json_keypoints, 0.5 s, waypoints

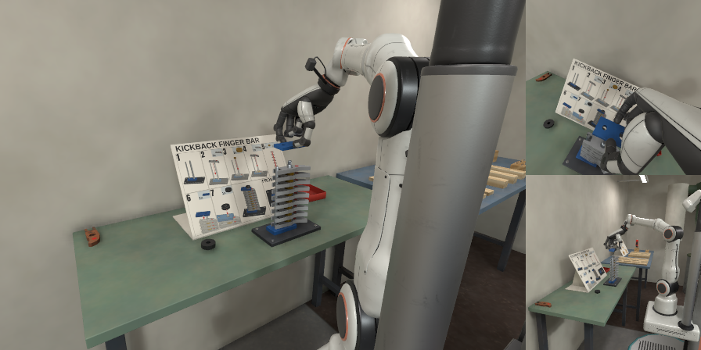R 506 -153 274, -5 26 -96, 100 1 -5, 21, tips 23 38 155, 24 96 156, 9 64 89, -15 61 80, -31 59 73. Base. Camera -156 380 451, 79 -53 -30, -55 -84 2
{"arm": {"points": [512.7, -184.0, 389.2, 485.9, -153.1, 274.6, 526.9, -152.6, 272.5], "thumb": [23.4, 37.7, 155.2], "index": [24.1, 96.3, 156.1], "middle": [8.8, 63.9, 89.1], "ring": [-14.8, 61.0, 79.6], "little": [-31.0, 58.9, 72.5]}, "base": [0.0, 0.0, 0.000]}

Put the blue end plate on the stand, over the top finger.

{"arm": {"points": [504.8, -159.3, 355.1, 482.0, -125.9, 241.3, 507.6, -125.3, 239.3], "thumb": [25.6, 55.1, 148.1], "index": [27.2, 80.6, 149.2], "middle": [8.8, 64.0, 89.1], "ring": [-15.1, 61.5, 79.2], "little": [-30.3, 58.8, 72.6]}, "base": [-0.2, 0.0, 0.000]}
